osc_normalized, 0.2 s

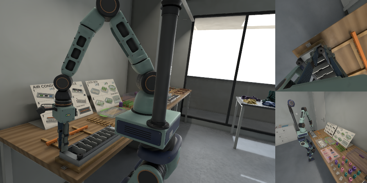R 301 260 836, 1 1 -100, 96 -29 1, 24. Base. Camera -252 676 1211, 44 -88 -17, -89 -46 8

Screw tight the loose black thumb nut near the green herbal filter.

[-0.002, 0.001, -0.002, 0.002, -0.001, -0.116, 0.48, 0.000, 0.000, 0.000]
